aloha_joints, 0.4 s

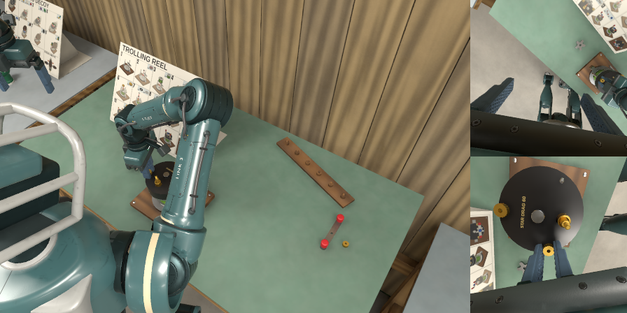R joints 131 11 -133 107 -52 54 163, 403 -54 144, 0 0 -100, -99 12 0, 17. L joints 147 33 -122 81 -46 102 -140, 438 208 415, -1 0 -100, 0 -100 0, 110. Torso joints 372. Base. Camera -223 -403 990, 64 9 -77, 11 -99 -3
[2.565, 0.573, -2.126, 1.418, -0.795, 1.780, -2.449, 1.00, 2.288, 0.200, -2.323, 1.863, -0.910, 0.948, 2.852, 0.15, 0.372, 0.000, 0.000, 0.000]

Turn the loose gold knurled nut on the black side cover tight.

[2.566, 0.574, -2.126, 1.419, -0.796, 1.779, -2.449, 1.00, 2.210, 0.264, -2.226, 1.866, -1.028, 1.034, 2.314, 0.29, 0.372, 0.000, 0.000, 0.000]
